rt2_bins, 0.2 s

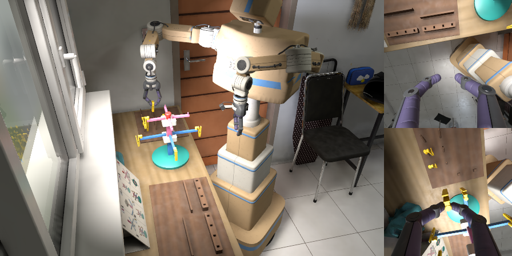R 303 -453 261, 0 -1 -100, -58 81 0, 6, tips 0 -11 144, 0 11 146. L 356 119 349, 0 0 -100, -72 -70 0, 27, tips 0 22 146, 0 -22 147. Base. Camera 1419 688 1177, -65 -51 -57, -61 79 -1

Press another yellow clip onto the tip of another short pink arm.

0 137 146 148 128 129 195 255 128 128 128 128 128 128 128 128 128 128 128 128 199 128 128 128 128 128 128 128 128 128
